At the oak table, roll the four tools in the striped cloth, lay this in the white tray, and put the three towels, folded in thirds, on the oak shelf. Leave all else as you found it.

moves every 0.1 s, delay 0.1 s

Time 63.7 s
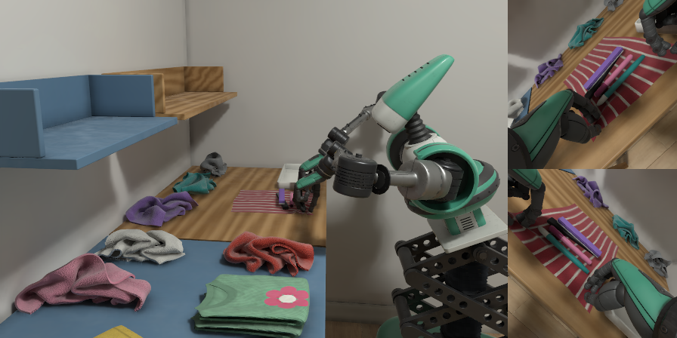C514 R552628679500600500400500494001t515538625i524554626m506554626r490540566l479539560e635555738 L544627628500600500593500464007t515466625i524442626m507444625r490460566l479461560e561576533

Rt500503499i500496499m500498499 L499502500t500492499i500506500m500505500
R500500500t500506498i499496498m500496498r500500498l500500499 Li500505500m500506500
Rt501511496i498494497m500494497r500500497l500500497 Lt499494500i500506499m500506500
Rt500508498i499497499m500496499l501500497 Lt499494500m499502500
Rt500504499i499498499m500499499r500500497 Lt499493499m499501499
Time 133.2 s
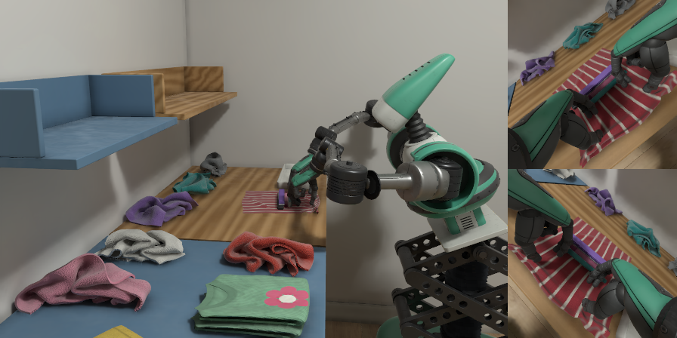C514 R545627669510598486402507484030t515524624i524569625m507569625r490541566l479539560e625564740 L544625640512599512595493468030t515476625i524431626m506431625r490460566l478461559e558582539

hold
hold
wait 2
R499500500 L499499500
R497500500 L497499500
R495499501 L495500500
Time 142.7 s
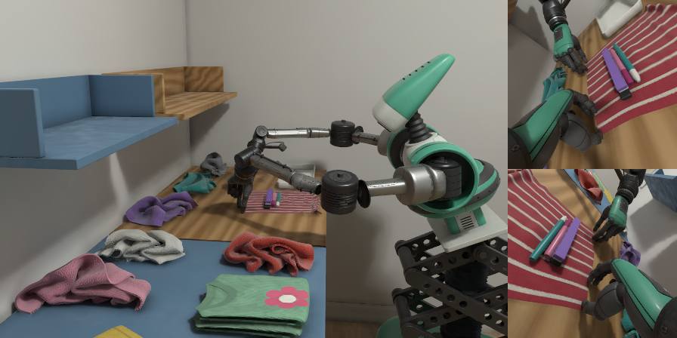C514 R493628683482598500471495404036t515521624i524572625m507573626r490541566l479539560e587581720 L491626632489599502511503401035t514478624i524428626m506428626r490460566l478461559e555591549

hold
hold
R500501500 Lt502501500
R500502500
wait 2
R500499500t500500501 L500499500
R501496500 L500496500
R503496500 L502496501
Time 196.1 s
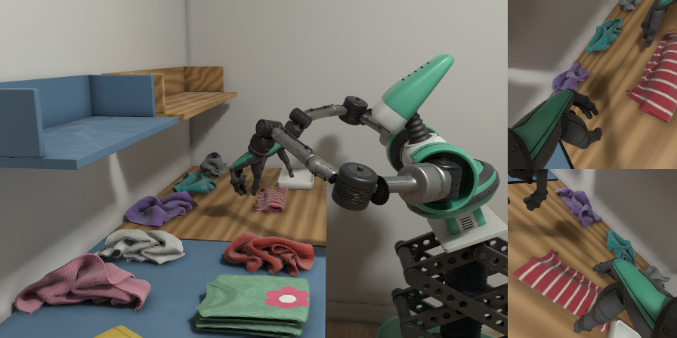C514 R518610661508600499401508508096t515488623i521606624m504606625r488607621l472603603e598558722 L496606607508600495583491445024t515473624i524434625m506433625r490460566l478461560e561583531

R501503498500500501500t500511502i500493501m500492500r500492500l500494503
R501505495501501502500i500489500m500487500r500488500l500496502
R502507493501501503500t500505501i500498500m500499500r500495500
R503508491500500503500t500512501i500499500m500500501r500497500l499500500
R502509492500500503500t500502500i500502499m500497500r500497500l499499501
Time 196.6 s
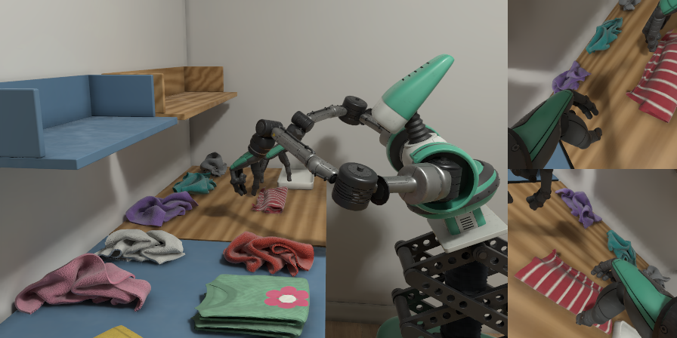C514 R518612659506600500401506509083t515498625i521595626m504597625r488597621l473596606e597558722 L496606607508600495583491445024t515473624i524434625m506433625r490460566l478461560e561583531

R502510492500501503500i500498499m500495500
R502510492500501503500i500499499m500496500
R502510493t500501500i500501500m500499500
R501511495500500502500t500512500i500496501m500497500
R501512498t500499500i500498500m500499500
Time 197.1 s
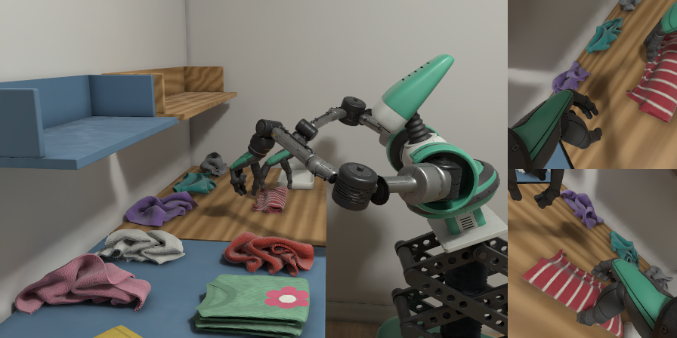C514 R519617655501600500400501510078t515502625i521596626m504594625r488594621l472595607e596559721 L496606607507600495583491445024t515473624i524434625m506433625r490460566l478461560e561583531

R501512500t500504500i500496500m500498500
R500512500t500493499i500500499m500501500
R500512500
R500512500m500501500
R500511500t500498500i500501500e497506500
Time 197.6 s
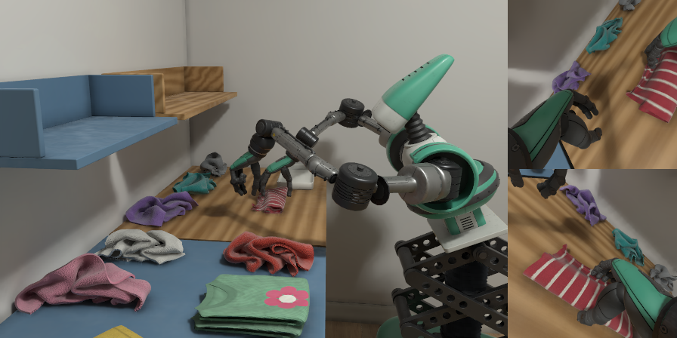C514 R519624655500600500400500509076t515502624i521592625m504593625r488594621l472595607e595561721 L496606607507600495583491445024t515473624i524434625m506433625r490460566l478461560e561583531

R500509500e497506500
R500505500e498504500
R500501500
R501501500
hold
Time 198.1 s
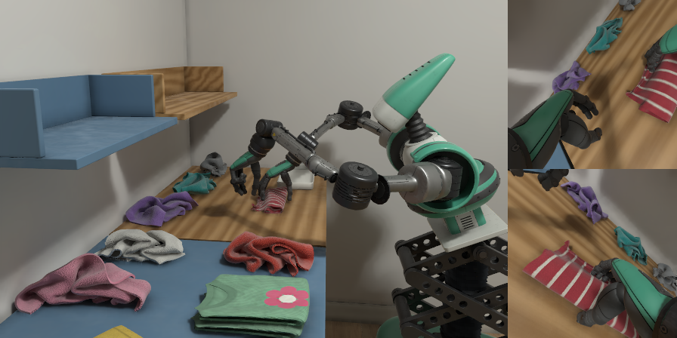C514 R519628655500600500400500509078t515500624i521593625m504594625r488594621l472595607e594563721 L496606607507600495583491445024t515473624i524434625m506433625r490460566l478461560e561582531

hold
Rt500503500i500496500m500497500r500497500
Rt500509500i500491500m500492500r500491500l501495502
Rt500512500i500487500m500488500r500488500l501492502
Rt500512500i500488500m500488500r500488500l500490502
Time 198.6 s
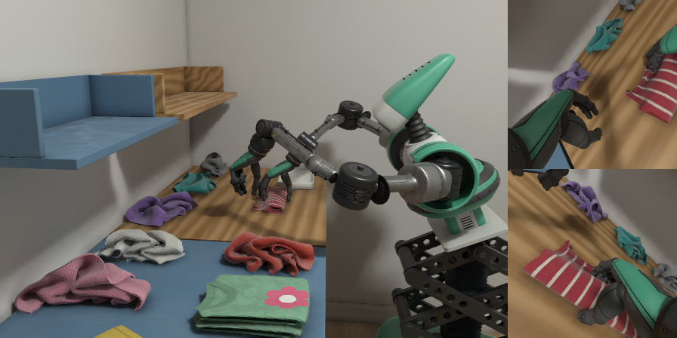C514 R519628655500600500400500509071t515503624i521589625m504590625r488590621l472594607e594563721 L496606607508600495583491445024t515473624i524434625m506433625r490460566l478461560e561582531

Rt500502500i500499500m500499500r500494500l500492500
Rt500506500i500497500m500499500r500495500l500492500
Rt501511499i500495499m500498499r500496500l500494500
Rt501512499i500493499
Rt501511499i500493500m500496500r500497500l500497500
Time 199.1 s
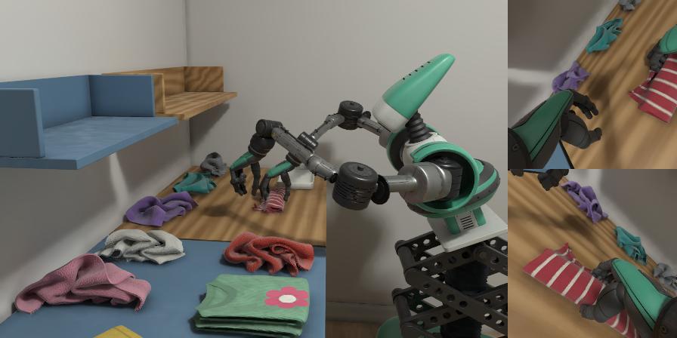C514 R519627655500600500400500509051t515514624i521579625m504580625r488578622l472579609e594563721 L496606607507600495583491445024t515473624i524434625m506433625r490460566l478461560e561582531

Rr500496500
Rt500506499i500495500r500496500l500497500
Ri500494500m500498500r500495500
Rt500507499l500498500
hold
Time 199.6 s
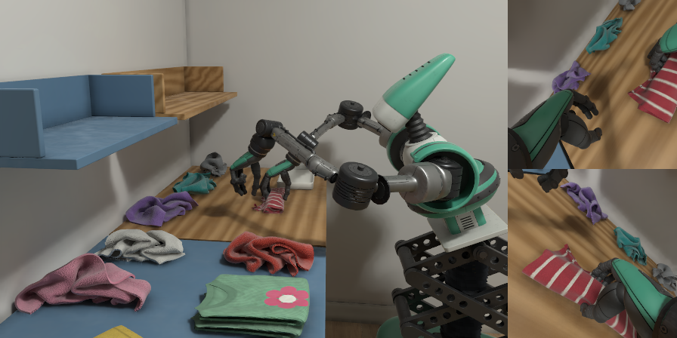C514 R519627655500600500400500509047t515515624i521578626m504578625r488575622l472575609e594562721 L496606607508600495583491445024t515473624i524434625m506433625r490460566l478461560e561582531

hold
Rm500498499l500499500
hold
hold
Rm500499500
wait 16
R501502500
R501501500
R501499500
R501496500
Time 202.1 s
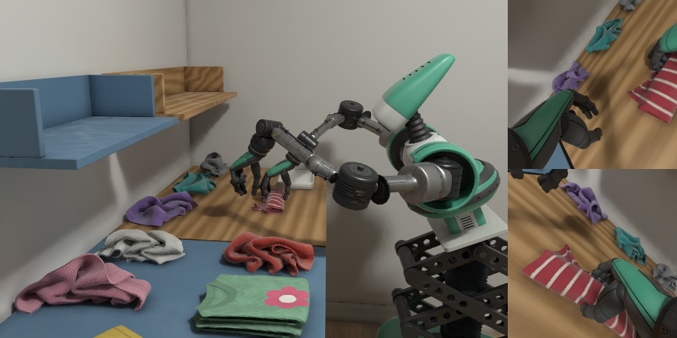C514 R519627655500600500400500509047t515515624i521577626m504577625r488574622l472574609e594562721 L496606607508600495583491445024t515473624i524434625m506433625r490460566l478461560e561582531

R502494500t500508500i500495499m500499500r500497500
R502494500t500508500i500494499m500498500r500497500l500499500
R501494500t500507499i500495499m500497500r500497500l500497500
R501493500t501507499i500495500m500496500r500497500
R501493500t501507499i500495500m500496500r500497500l500496500
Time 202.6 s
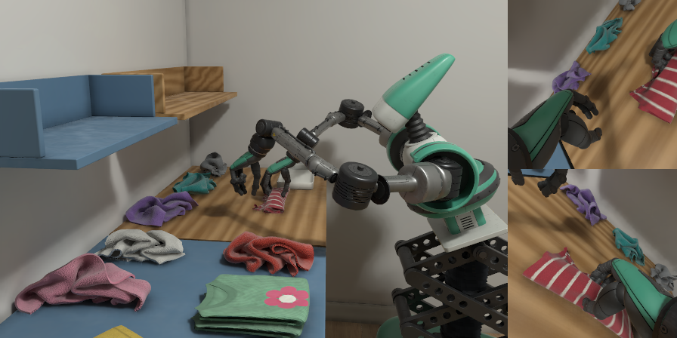C514 R520624655500600500400500509031t515526623i521570625m504574625r488570622l472572609e595561721 L496606607507600495583491445024t515473624i524434625m506433625r490460566l478461560e561582531

R501493500t501507498i500495499m500496499r500497500
R501493500t500508499i500494499m500495500r500496500l500496500
R501494500t500507499i499495499m500495500r500496500
R501495499t500505499i499496499l500497500
Rt500505499i500496499m500496499r500496500l500496500
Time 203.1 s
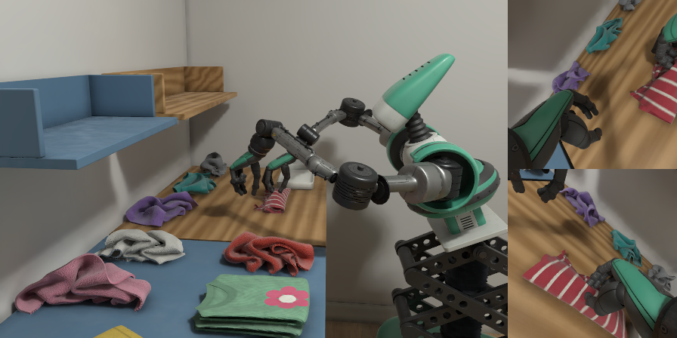C514 R520621655500600500400500509012t516537622i521562624m504567625r488564622l472567609e595560721 L496606607507600495583491445024t515473624i524434625m506433625r490460566l478461560e561582531

R500498500i500496500m500497499
Rr500497500l501497500
Rt500499500m500498500r500498500l501498500
Rt500497502i500501501m500499501r500497500l500497500
Rt499495502
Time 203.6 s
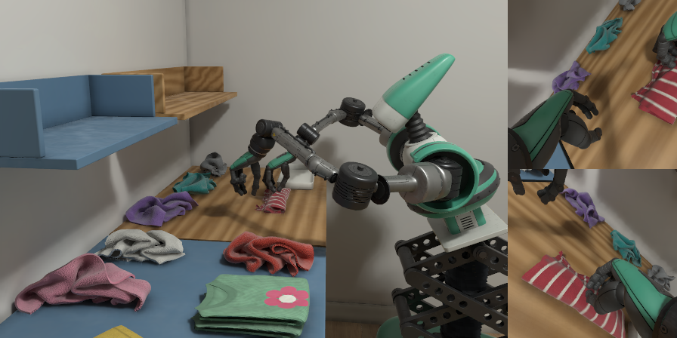C514 R520620655500600500400500509005t516540621i520558624m504563624r488560622l473562609e596560721 L496606607508600495583491445024t515473624i524434625m506433625r490460566l478461560e561582531

Rt499495502i500502501l500498500
Rm500499500r500498500l500498500
R501499500t500497501 L501500500500500501500t500506500i500493500m500494500
R501498500 L502500502501499501500t500512500i500488500m500489500
R501495502 L505501506501498502500t500517500i500484500m500484500
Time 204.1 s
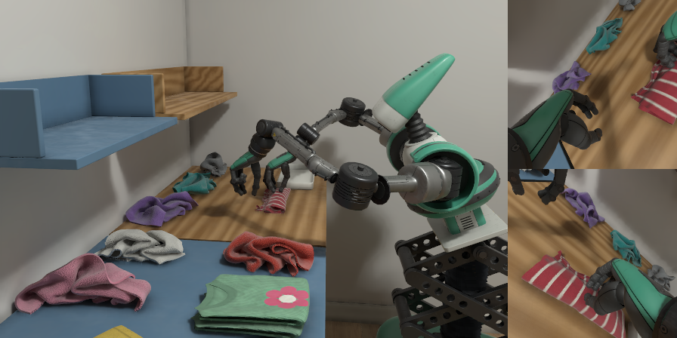C514 R520620655500600500400500509012t515534623i521560625m504562625r488557622l472559609e596560721 L496606607507600495583492445030t515475624i524430625m506430625r490460566l478461560e561582531

R500491503t500494501i500506501m500503501r500509500l500507500 L509503511502496503500t500518500i500483500m500483500
R501488505 L512504515502494503500t500517500i500483500m500483500
R501487507l501507500 L514504517502493504500
R502489512l500504500 L515505518502493504500
R502492519m500501500 L516506517501493503500
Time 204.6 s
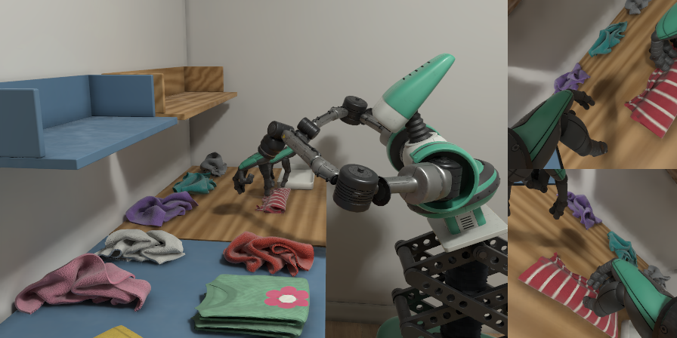C514 R520616657500600500400500509021t515529624i521565626m504565626r488565622l472565609e598558722 L500607613502600499588497452076t515498624i524407625m506407625r490460566l478461560e562583531

R503496526l500501500e515507516 L516506516501492501500
R504498531500499500500e518511519 L517505516500492500500e496497508
R505500533 L517505516500492500500e496496509
R505499534500498500500 L518505516500492500500
R504500533 L517505515500492500500
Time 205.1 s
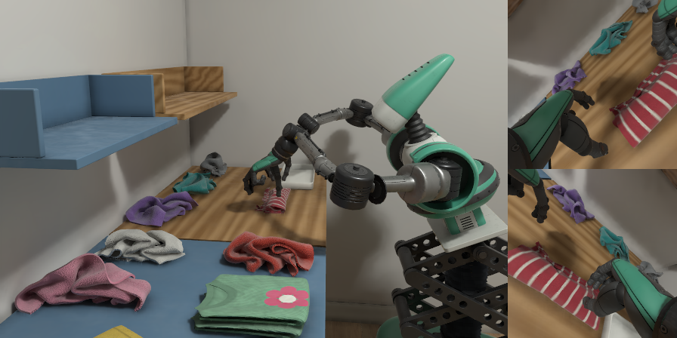C514 R522613672500600500400500509023t515528625i521565626m504565626r488566622l472568609e606562731 L510611622499600500594501466080t515500624i524406625m506406625r490460566l478461560e560583534

R504500531 L516505514500493500500
R503499525501499500500 L513504511500495500500
R502499516 L509503507500496500500
R501499508 L505501504
hold
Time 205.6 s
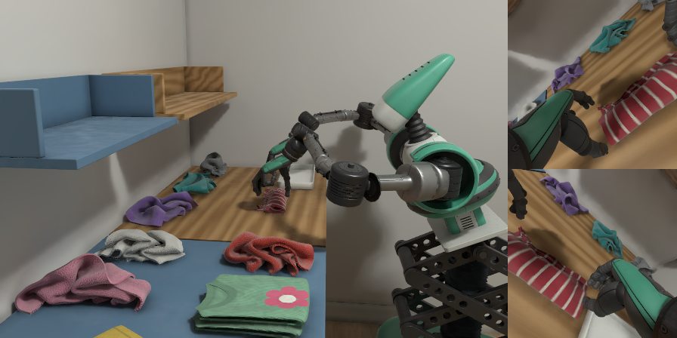C514 R523613685500600500400500506023t515528625i521565626m504565626r488566622l472568609e615565737 L516613628499600500597501476080t515500624i524406625m506406625r490460566l478461560e558583539

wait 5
L500499500
hold
hold
hold
Rt500499500i501502500
Rt499491502i501512502m500506501r500496497l500499500
Rt500480502i502524502m501520502r501481484l503487494
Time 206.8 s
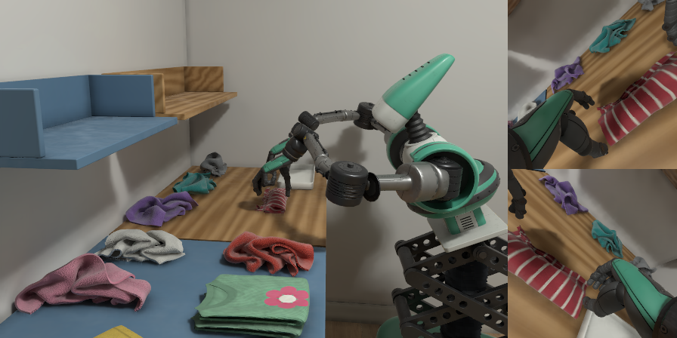C514 R523613685500600501400500506024t515527625i521567626m504566626r488566622l472568609e615565737 L516613628499600500597501476080t515500624i524406625m506406625r490460566l478461560e558583539

Rt500468500i502532500m501528502r502474465l506475480
Rt501469497i502525497m502528500r502480456l506474462
Rr501493466l502486459
Ri501507498m501513497r500501480
Ri500504499r500501494l500500491
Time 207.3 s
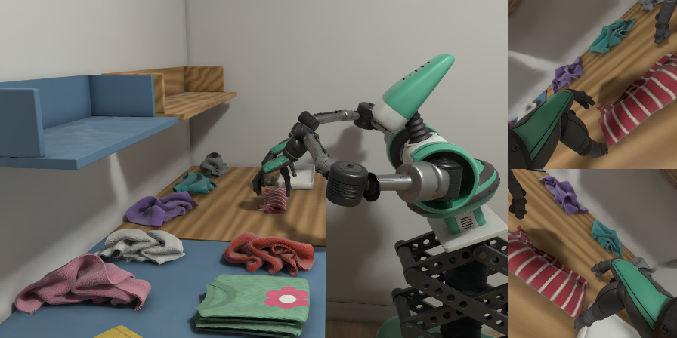C514 R523613685500600501400500506096t515490624i524602625m506600627r490539572l478538566e615565737 L516613628499600500597501476080t515500624i524406625m506406625r490460566l478461560e558583539

Rr500500498l501500498
R500500499499500499500t500505501i500492501m500495500r500501498l501500498 L500499501500500499500
R500500497498499497500t500508501m500488500 L501499503500500497500
R500500494497498493500t499508501 L502499507501501493500
R499500490496498490500t499506500i500496500m500495500r500500499 L502499512501501489500
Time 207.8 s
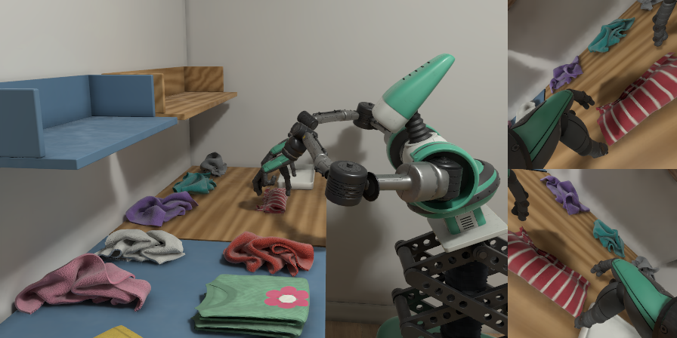C514 R524613684502600499400502506091t516493624i524598626m506600625r490540567l479539560e615565737 L517613629501600500597499476080t515500624i524406625m506406625r490460566l478461560e558583540

R499500487495497487500t500502500i500499500 L503499516501501486500
R499500486494496486500t500507501i500496500m500497500r500500498l500500499e481499489 L503499517502501485500
R499500486494496486500t500501500i499500500m500499500r500500499e479502488 L503499517502501485500
R499501485494497486500t500507500i500497500m500497500r500500499e480501487 L503499517502501485500e496498521
R499502487495497488500t500498499i500500499m500501500r500500501l500500501 L503500515502501487500
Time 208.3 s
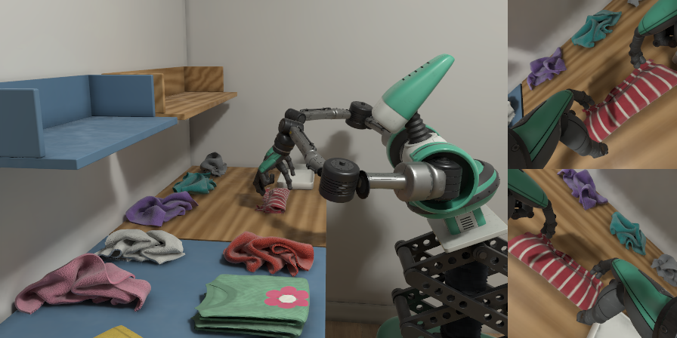C514 R524614677527596490404527499077t515501625i523594626m506593625r490540565l479539559e606564732 L519613638528596503593473474080t515500624i524406625m506406625r490460566l478461560e555583550

R499504491496498491500i501500500 L502503510501501491500
R500508495498499495500i500501500 L502507506501501495500
R500510498 L501510503
R500511499 L500512500500500499500
R500511500500500500500 L500512499
